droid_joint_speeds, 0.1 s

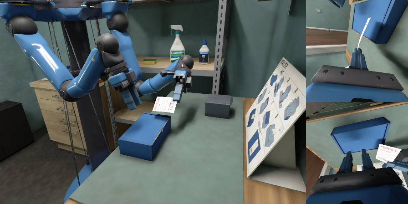R joints -39 36 99 3 -114 -6, 519 157 1052, 25 26 -93, -73 68 -1, 30. L joints 42 9 118 62 -101 35, 502 339 1030, 67 -57 -48, -36 32 -88, 0. Torso joints 668. Base. Camera 1128 12 1320, -87 31 -39, 36 93 -5

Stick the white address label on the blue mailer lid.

[0.00, 0.00, -0.01, 0.00, 0.00, 0.00, 0.68, -0.49, -0.39, 0.24, -0.10, 0.58, 0.08, 1.00, 0.000, 0.000, 0.000, 0.00]
